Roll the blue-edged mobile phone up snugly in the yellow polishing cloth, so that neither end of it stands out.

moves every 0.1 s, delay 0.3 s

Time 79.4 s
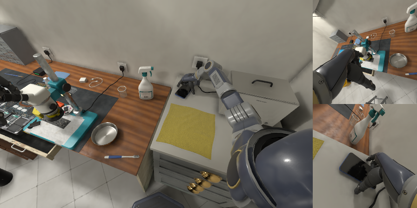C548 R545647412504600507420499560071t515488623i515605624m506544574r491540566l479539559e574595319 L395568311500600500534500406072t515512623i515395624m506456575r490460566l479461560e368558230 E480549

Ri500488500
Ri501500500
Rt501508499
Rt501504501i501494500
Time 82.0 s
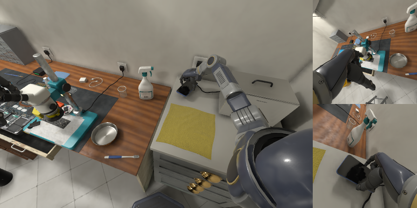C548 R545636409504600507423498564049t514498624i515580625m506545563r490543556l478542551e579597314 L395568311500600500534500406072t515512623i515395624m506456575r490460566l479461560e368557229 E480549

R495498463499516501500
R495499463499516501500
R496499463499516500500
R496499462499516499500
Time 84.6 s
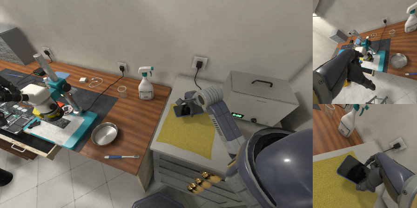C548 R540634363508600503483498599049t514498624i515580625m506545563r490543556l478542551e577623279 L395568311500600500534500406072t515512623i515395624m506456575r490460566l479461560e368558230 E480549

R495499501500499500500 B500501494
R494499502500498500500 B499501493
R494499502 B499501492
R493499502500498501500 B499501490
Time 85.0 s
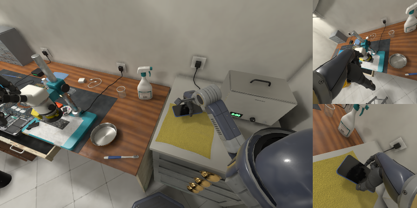C548 R538634364508600503482498598049t514498624i515580625m506545563r490543556l478542551e577623280 L395568311500600500534500406072t515512623i515395624m506456575r490460566l479461560e368558229 E480549

R491499503501497501500 B500502489
R489499504501497500500 B500502488
R488499503500497500500 B499502487
R488499503500497500500 B499502486
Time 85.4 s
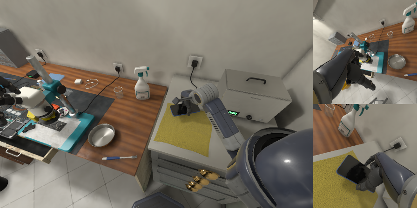C548 R535634365507600503479498598049t514498624i515580625m506545563r490543556l478542551e577622283 L395568311500600500534500406072t515512623i515395624m506456575r490460566l479461560e368558229 E480549

R487499503500497500500 B499503484
R486499504500497500500 B499503483
R485499505500497500500 B499503483
R484498505500496500500 B499503482
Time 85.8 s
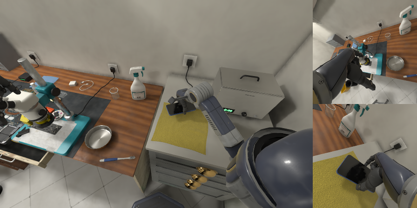C548 R529634367507600504474498597049t514498624i515580625m506545563r490543556l478542551e576621286 L395568311500600500534500406072t515512623i515395624m506456575r490460566l479461560e368558229 E480549

R483499504500496500500 B499503481
R483499503501496501500e498494513 B499503480
R482498504501496501500 B499503479
R481499504500496500500 B499503479
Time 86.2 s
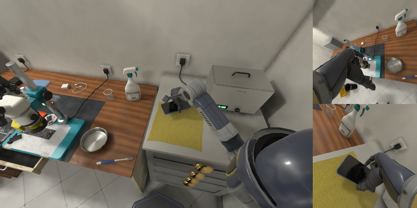C548 R523634369507600504470499595049t514498624i515580625m506545563r490543556l478542551e575619291 L395568311500600500534500406072t515512623i515395624m506456575r490460566l479461560e368558230 E480549

R480499503500495500500 B499503478
R480499503500495500500 B499504477
R480499503500495500500 B499504477
R479499503500495501500 B499504477
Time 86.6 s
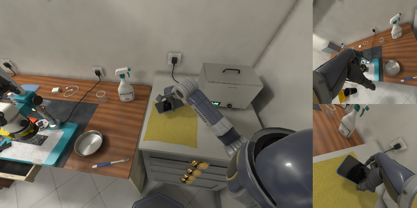C548 R514634372507600505463498593049t514498624i515580625m506545563r490543556l478542551e573617298 L395568311500600500534500406072t515512623i515395624m506456575r490460566l479461560e368558229 E480549

R478498502501495501500 B499503477
R479498502501495500500 B499503476
R479499502500495500500 B499504476
R478500501500496500500 B499504476
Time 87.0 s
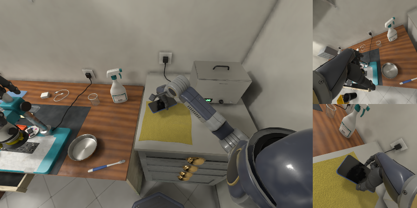C548 R504634373506600505456498590049t514498624i515580625m506545563r490543556l478542551e570614304 L395568311500600500534500406072t515512623i515395624m506456575r490460566l479461560e368557229 E480549

R477499500500495500500e491492514 B498504476
R478498500500495501500e492491513 B498504475
R479498499500495501500 B499504475
R479499499501495500500 B499504476
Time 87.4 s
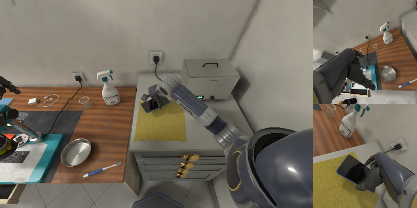C548 R494634374506600505450498586049t514498624i515580625m506545563r490543556l478542551e566612309 L395568311500600500534500406072t515512623i515395624m506456575r490460566l479461560e368557228 E480549

R478499500500495500500 B499504477
R479499499500495500500 B499503477
R480498498500496500500 B499503477
R481499498500496501500 B499504478
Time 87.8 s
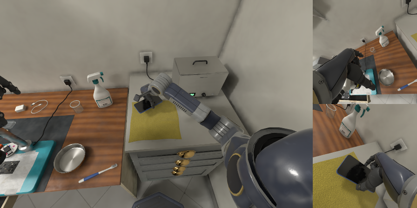C548 R484635375505600506443498582049t514498624i515580625m506545563r490543556l478542551e561609314 L395568311500600500534500406072t515512623i515395624m506456575r490460566l479461560e368558228 E480549

R481498497501495501500 B499504478
R480498497501495500500 B499503479
R481499497500496500500 B499503479
R483499497500496500500 B499503480
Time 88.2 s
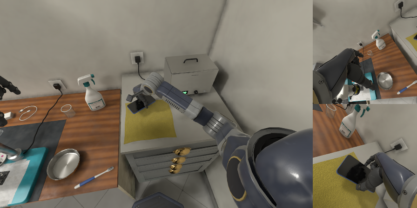C548 R475634374505600506437498578049t514498624i515580625m506545563r490543556l478542551e556607317 L395568311500600500534500406072t515512623i515395624m506456575r490460566l479461560e368558228 E480549

R484499497500496500500 B499503481
R484498496500497501500e491493507 B499503482
R485499496500497501500 B499503483
R487499496500496500500 B499502484
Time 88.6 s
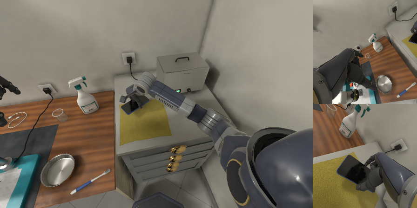C548 R466634373505600507432498573049t514498624i515580625m506545563r490543556l478542551e551605320 L395568311500600500534500406072t515512623i515395624m506456575r490460566l479461560e368558229 E480549

R487498496500497500500 B499502485
R488498497500498500500 B499502486
R489499497500497500500 B499502487
R491499496 B500502488
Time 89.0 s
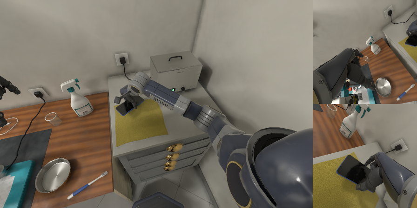C548 R459634372504600507428498570049t514498624i515580625m506545563r490543556l478542551e547603322 L395568311500600500534500406072t515512623i515395624m506456575r490460566l479461560e369558229 E480549

R492499496500498501500 B500502489
R492499498500498501500 B499502490
R494498498501498500500 B499501492
R495498497501498500500 B500501493
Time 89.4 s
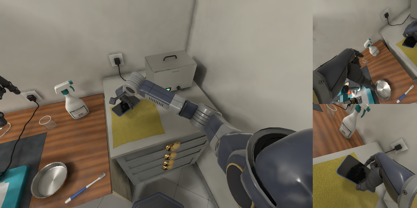C548 R455634371504600507426499568049t514498624i515580625m506545563r490543556l478542551e544602323 L395568311500600500534500406072t515512623i515395624m506456575r490460566l479461560e368557229 E480549

R497499497 B500501494
R498499499 B500501495
R498499499
R499498498500499500500 B500500499
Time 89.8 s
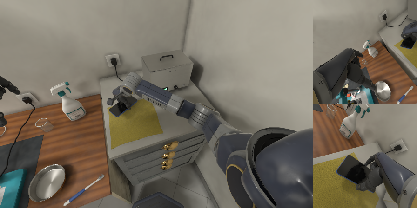C548 R451634370503600508424498565049t514498624i515580625m506545563r490543556l478542551e541601324 L395568311500600500534500406072t515512623i515395624m506456575r490460566l479461560e368558229 E480549

hold
hold
hold
hold
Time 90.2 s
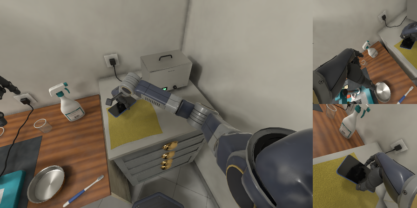C548 R450634370504600507423498564049t514498624i515580625m506545563r490543556l478542551e541601323 L395568311500600500534500406072t515512623i515395624m506456575r490460566l479461560e369558229 E480549

hold
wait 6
R505499496500504500500 L503503500500503501500t500493502i500513502
R508501492500508500500 L505508501501506501500t500488502i500517502
R512502488500512500500 L507513501501509502500t500489501i500515501
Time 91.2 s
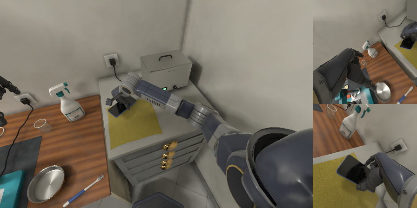C548 R450634370503600507423498564049t514498624i515580625m506545563r490543556l478542551e541601323 L395568311500600500534500406072t515512623i515395624m506456575r490460566l479461560e368558229 E480549

R514502485500515500500 L508516501502511502500t500489500i500511500
R515503484500516500500 L509517502502512502500t500491500i500511500
R516504485499516499500 L509518503502512502500t500490500i500511500
R515504485499516499500 L509518503502512503500t500490500i500504500
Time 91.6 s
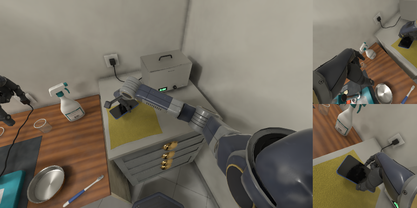C548 R454635366504600507433498575049t514498624i515580625m506545563r490543556l478542551e542604321 L397573312498600501524501403051t515500625i515412626m506456575r490460566l479461560e368561229 E480549

R514504486500516500500 L509518502501512503500t500491500i500503500
R512506487500513500500e500506494 L509518502501512502500t500502500i500502500e503515496
R510507490499510499500 L509517502502512502500t500494499i501512498m500500498r500500499l500500499e503515495
R507509494499507499500 L509517502502513502500t500498500i500501500m500500499r500499500l501500500e504516497
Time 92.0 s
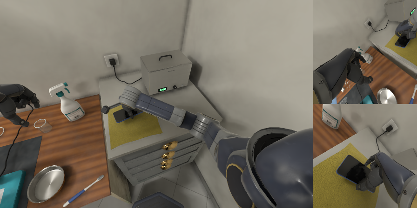C548 R460637360506600505454498589049t514498624i515580625m506545563r490543556l478542551e543609317 L400581314495600504505504400034t515488625i515422626m506456575r490460566l479461560e369570228 E480549

R504511496500503500500 L509518503502513502500t500496499m500500501
R502513497500501500500 L508518503502512502500t499498500m500500501
R501511499 L508518502502512503500t500498500
R501507499 L509518502502512503500
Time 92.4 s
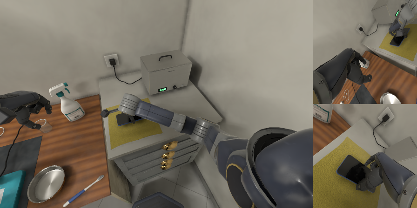C548 R463641356507600503467499594049t514498624i515580625m506545563r490543556l478542551e543612315 L404589315493599508485507401027t515484625i515428625m506456573r490460566l479461560e370577226 E480549

Rt501524500i502479496 L509517502502512502500
Rt500508501i501493500 L509518502501512502500
Rt500499500i500501500 L508518503501512502500
Rt500498500i500502500 L508518503502512502500e504509499
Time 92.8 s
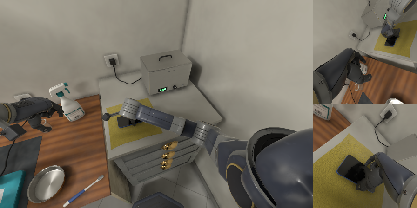C548 R464646356507600503467499594049t514498624i515580625m506545563r490543556l478542551e544614312 L407598317491599512467508406027t515482624i515424626m506456574r490459566l479461560e373585225 E480549

Rt500497500i500502500 L509518502502513503500
R501496499t500496500i500503500 L509517502502513503500
R501493499t501492499i500518500m500499505r500498503l500498504 L509517503501512502500
R501488500i500522499m500499506r500499503l500499503 L508518502501512502500
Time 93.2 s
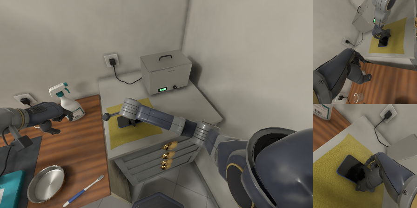C548 R464645356507600503467499594053t514496624i515583625m506545563r490543556l478542551e544614312 L410606318490598516449509414027t515482625i515424626m506456574r490459566l479461560e375590224 E480549

R501484500t501499500i500509499m500500506r500498506l501498506 L508518502502512502500
R501482499t500499500i500501500m500500506r500499503l500500503 L508518502502512502500
R501482499t500502500m500500505l500500503 L508516502501511502500
R501486499t500503501m500499504r500500502l500500502 L506512502501508502500
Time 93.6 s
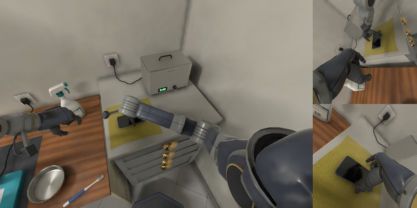C548 R463641356507600504467499594070t515488623i515603625m506544568r490542559l478541554e543613313 L413614320490597520433508426027t515482625i515424626m506456574r490459566l479461560e377594224 E480549

R501490499 L504507501501505501500
Rm500500501r500500502 L502503500501503501500
Rr500500502l501500501
L501499499500500500500
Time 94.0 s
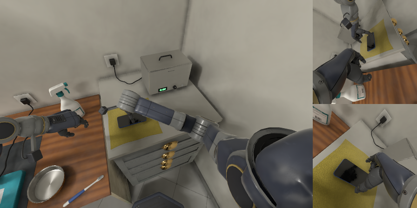C548 R463635356507600503467499594066t515491624i515600625m506543574r490541563l478540558e542611316 L416621321490597523423507436027t515482625i515424626m506456574r490459566l479461560e379598225 E480549

Rr500500502l500499501
Rr500499501l500499501
hold
R502499500 L502499499
Re501497503 L502499498
hold
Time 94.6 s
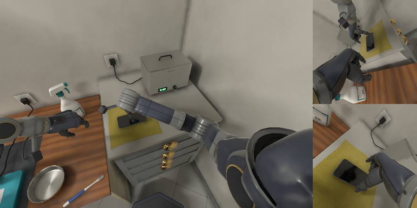C548 R463634356507600503467499594065t515492624i515601625m506544574r490540566l478539560e542610316 L416621321490597524422508438027t515482625i515424626m506456574r490459566l479461560e379598225 E480549

L501499499
hold
hold
R503500497500496500500t500508500i500493500 L504501499499501500500
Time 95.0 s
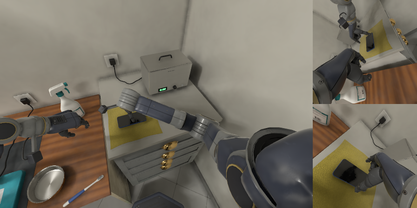C548 R464634356507600503467499594065t515492624i515601625m506544574r490540566l479539560e542610317 L416621321490597524422508438027t515482625i515424626m506456574r490459566l479461560e379598225 E480549

R506500495500491500500t500512500i500490500 L508503499
R510501494500487500500t500511500i500490500 L511504499498502500500
R512501493500484500500t500510500i500490500 L513505499498503500500e499497507
R512502492500483500500t500511500i500489500 L513506499498503500500
R511502492499483500500t500511500i500490500 L513506499498503500500
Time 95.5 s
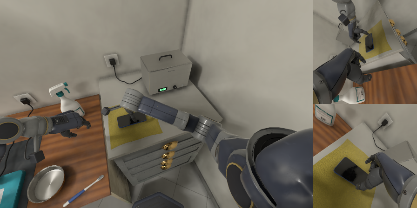C548 R465634355507600504459499591051t515502625i515592626m506544574r490540566l479539560e545610316 L418622321491597523421507439027t515482625i515424626m506456574r490459566l479461560e380598226 E480549

R511502492499483500500t500504500i500500499 L513506499497503499500
R512502492499483500500t500506499i501493499m500500499r500500499l500500499e521501493 L513506499497503499500
R512502492500483500500t500500499i500496500m500500501r500501500e520500494 L513506499498503500500
R512502492500483500500t500503500m500500501 L513506499498503500500
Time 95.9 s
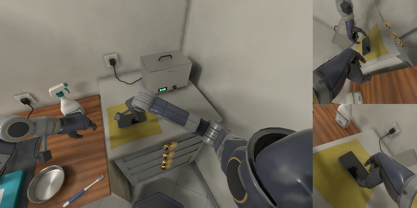C548 R470635352506600505436500577032t515514625i515580626m506544574r490540566l479539560e554613312 L424625321492598519418505442027t515482625i515424626m506456574r490459566l479461560e379598229 E480549

R512502491499482500500t500507499i500493499m500500499 L513506499498503500500
R513501491499482500500t501518497i502484497m500500497r500500497l501501498 L514506499498503500500
R513502491499483500500t500499500i500501500m500500499r500499500l501500501 L514507499497503500500
R513502491499483500500m500500501 L515507499497503499500
